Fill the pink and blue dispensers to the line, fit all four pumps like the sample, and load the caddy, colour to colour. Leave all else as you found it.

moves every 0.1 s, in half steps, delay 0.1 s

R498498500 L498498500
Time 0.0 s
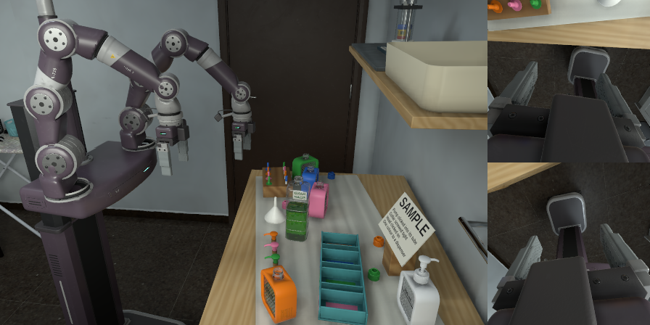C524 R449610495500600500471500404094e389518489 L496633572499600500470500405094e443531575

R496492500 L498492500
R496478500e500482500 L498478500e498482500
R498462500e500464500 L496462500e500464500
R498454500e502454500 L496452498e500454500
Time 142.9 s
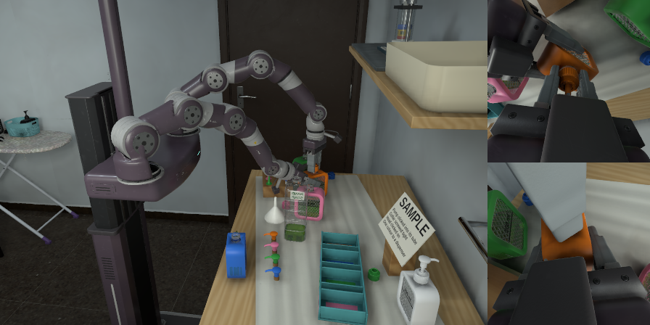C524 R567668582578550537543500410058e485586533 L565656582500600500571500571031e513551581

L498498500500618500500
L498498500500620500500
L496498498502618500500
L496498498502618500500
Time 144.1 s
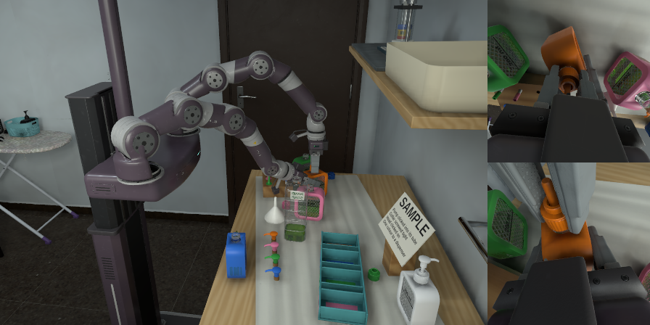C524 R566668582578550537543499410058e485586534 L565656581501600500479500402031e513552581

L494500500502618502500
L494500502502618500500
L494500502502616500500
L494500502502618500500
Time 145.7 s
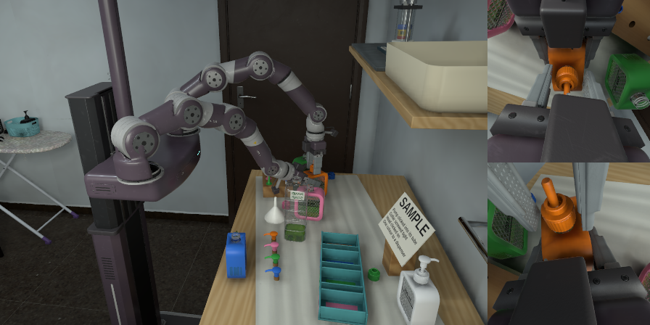C524 R566668582578550537543500410058e485586533 L565657582500600500474500597050e512552581

hold
hold
hold
L498498498500492498500
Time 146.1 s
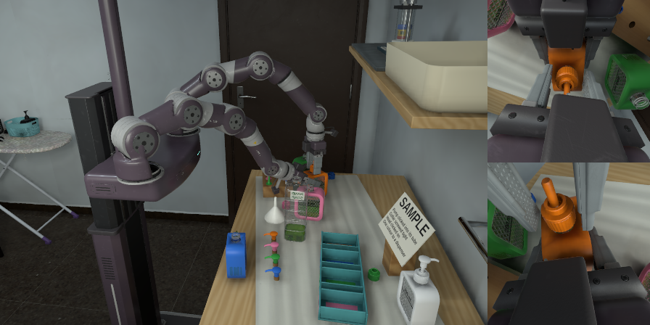C524 R566668582578550537543500410058e485586533 L565657582500600500474500597050e513552581

L498498498500454498500
L498498498500414500500
L498498498500394500500
L498498498500388500500
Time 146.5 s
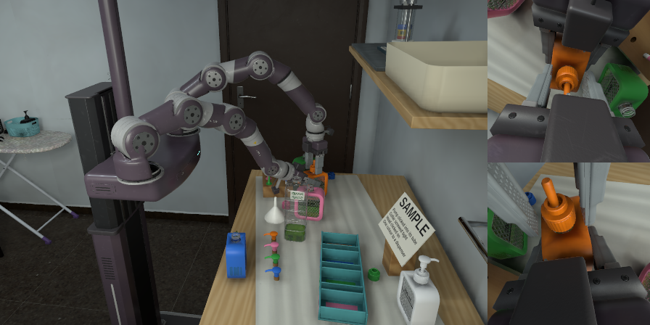C524 R566668582578550537543500410058e485586533 L565657582500600500446500584050e512552581

L498498498500388500500
L498498498500388500500
L498498498500388500500
L498496498500388500500
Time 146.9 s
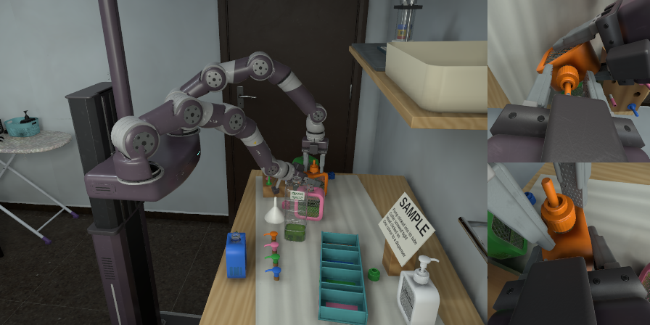C524 R566668582578550537543500410058e485586533 L565657582500600500402500518050e512553581

L498496498500388500500
L500498498500388500500
L500498498500388500500
L498498498500388500500
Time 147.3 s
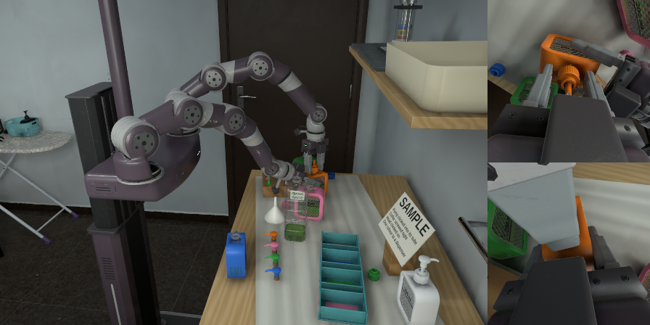C524 R566668582578550537543500410058e485586533 L565657581500600500419500441050e513553581

L496498500500390498500
L498498500500388498500
L498498500498388500500
L498498498498388500500
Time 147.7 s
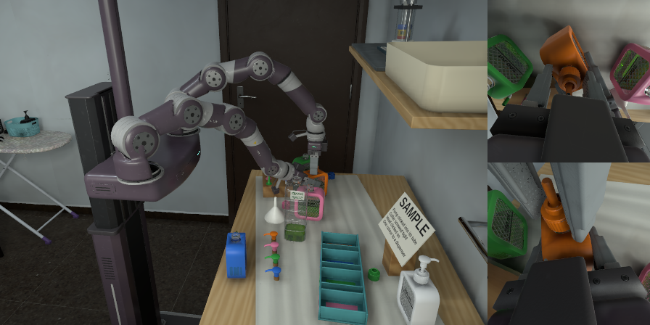C524 R566668582578550537543500410058e485586533 L565657582500600500487501401050e512553581

L496498498500388500500
L496496498500388500500
L498496500500388500500
L498498500500388500500
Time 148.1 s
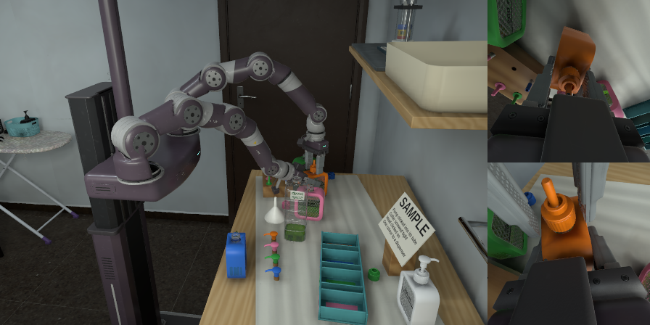C524 R566668582578550537543500410058e485586533 L565657582500600500562500422050e512553581

L498498500500388500500
L496498498500388498500
L496496498500388498500
L496498498500388500500
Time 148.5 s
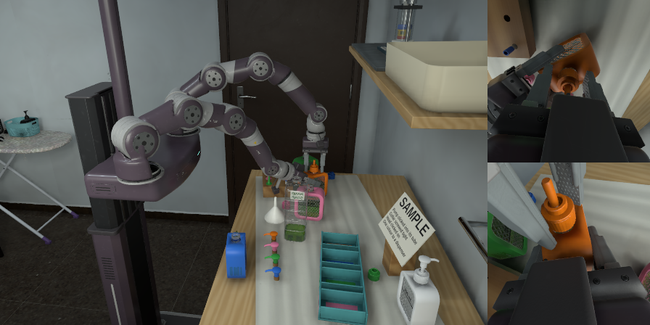C524 R566668582578550537543500410058e485586533 L565657582500600500600500492050e512553581

L498498498500388500500
L498498498500390500500
L496496498500390498500
L496496498500396498460
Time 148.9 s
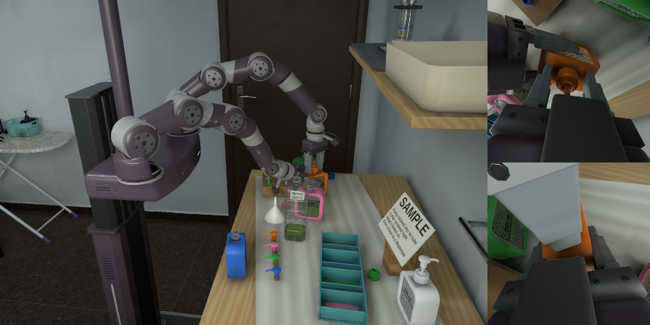C524 R566668582578550537543500410058e485586533 L565657582500600500575500567050e512553581

L498498498500434500460
L498500498500474500460
L498500500500496500490
L498500500500500500490
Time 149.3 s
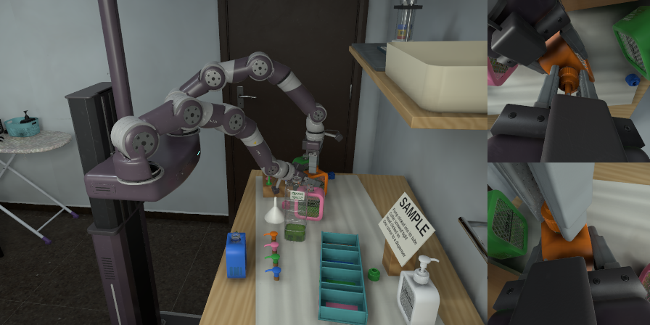C524 R566668582578550537543500410058e485586533 L565657582500600500534500594031e512553581

L498500500500500500490
hold
hold
hold
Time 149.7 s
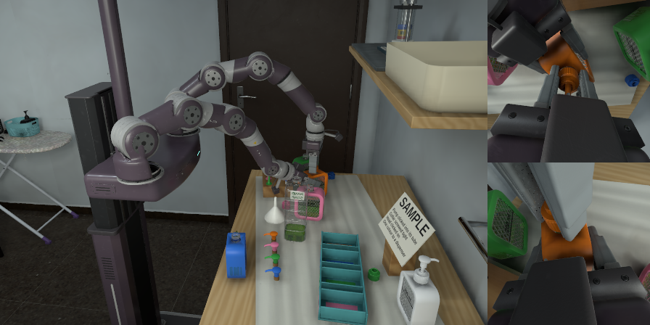C524 R566668582578550537543500410058e485586533 L565657582500600500533500594031e512553581

hold
hold
L500500500500546500500
L500500500500592500500
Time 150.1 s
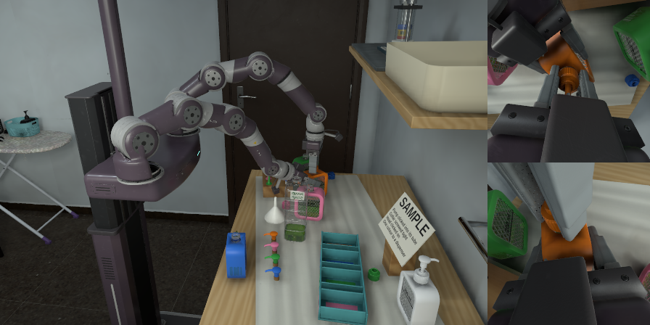C524 R566668582578550537543500410058e485586533 L565657582500600500533500594031e512553581

L500500500500612500500
L498500500500614498500
L498500500500616500500
L498500500500614500500
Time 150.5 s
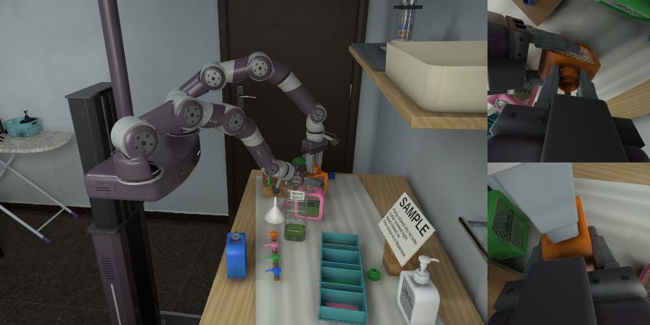C524 R566668582578550537543500410058e485586533 L565657582500600500587500550031e512553581

L498500498500612500500
L498500498502612500500
L498500498502612500500
L496500498500612500500
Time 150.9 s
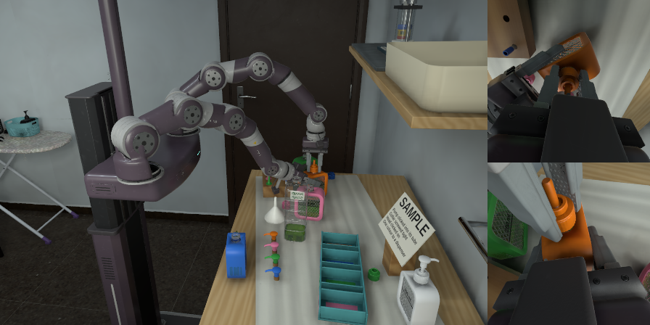C524 R566668582578550537543500410058e485586533 L565657582500600500596500471031e512553581

L496500498500610500500
L496500498500612500500
L496500498502612500500
L496500500502612500500
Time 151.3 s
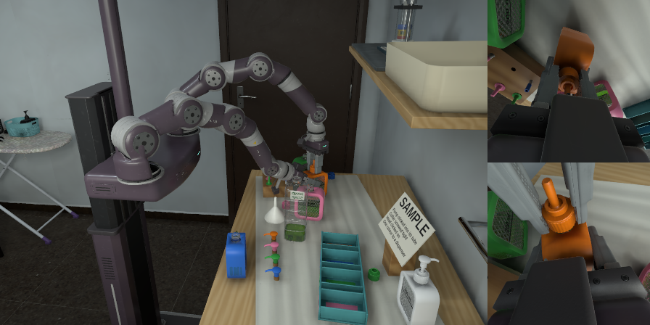C524 R566668582579550537543500410058e485586533 L565657582500600500545500411031e512553581

L494500500500612500500
L494500500500612500500
L494500500502612500500
L494500500502612500500
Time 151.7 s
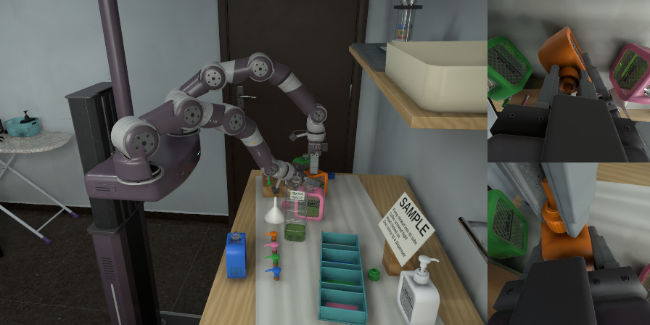C524 R566668582579550537543499410058e485586534 L565657581500600499466499406031e512553581

L494500500502612500500
L496500502502612500500
L496500502502612500500
L496498502502614500500
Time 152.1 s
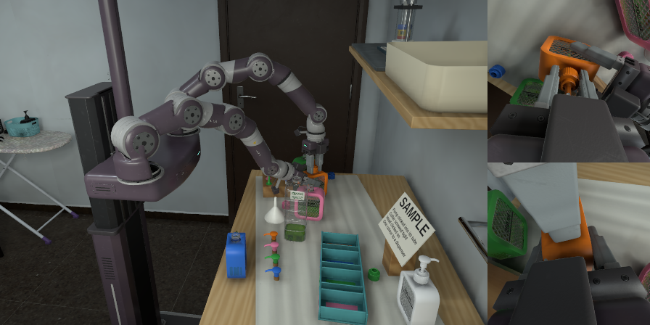C524 R566668582579550536543499409058e485586534 L565657581500600499409500459031e512554581

L496498500502616500500
L496500500500620500500
L494500498500618500500
L494500498500618500500
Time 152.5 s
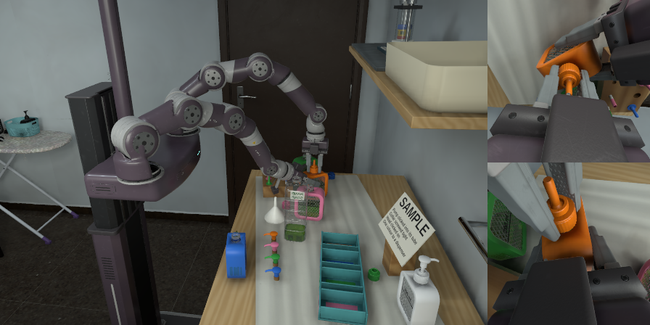C524 R566668581579550535541500409058e485586534 L565657582500600500407500536032e512554581

L492500498502618502500
L490502500502610502500
L490502500502574502500
L490502502502534502500
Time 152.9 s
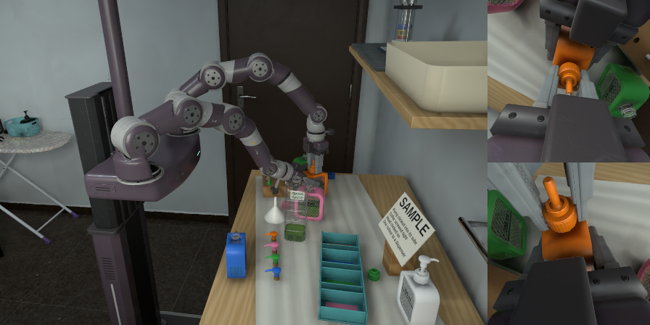C524 R566668582579549535541499409058e484586534 L566657581501600500459501591032e512553581

L490502502
hold
hold
hold
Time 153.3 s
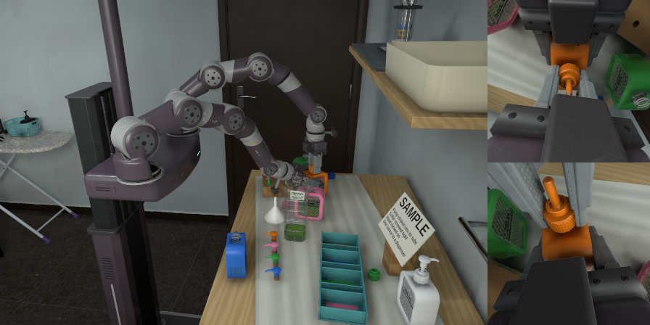C524 R566668582579550536542499409058e484586534 L566657581501600500472500596031e512553581

Le508502502
hold
hold
hold
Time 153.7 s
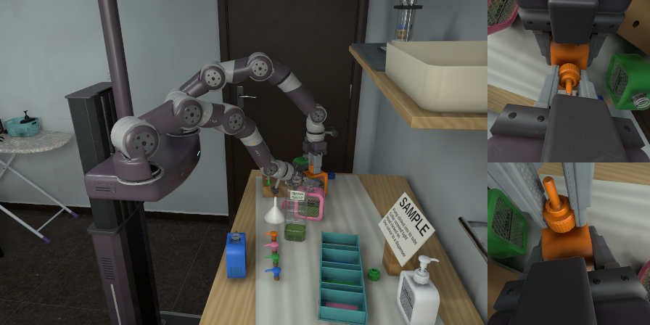C524 R566668582579550536542499409058e484585534 L566657581501600500472500596030e512553581

hold
hold
hold
hold
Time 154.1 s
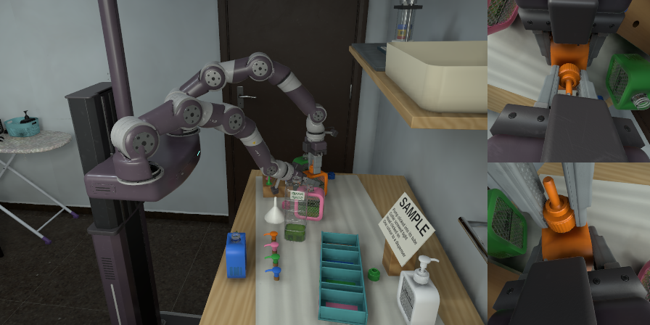C524 R566668582579550536542499409058e484586534 L566657581501600500472500596030e512553581

hold
hold
hold
hold
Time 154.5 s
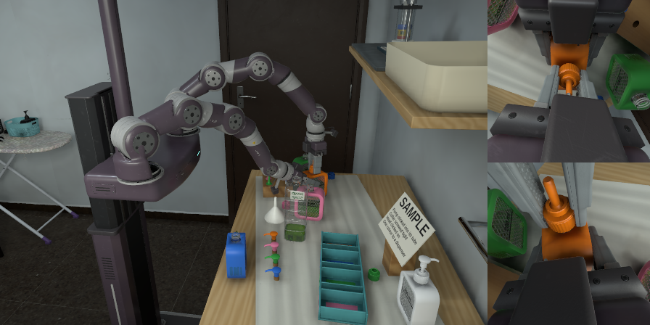C524 R566668582579550536542499409058e484586534 L566657581501600500472500596030e512553581

hold
hold
hold
hold
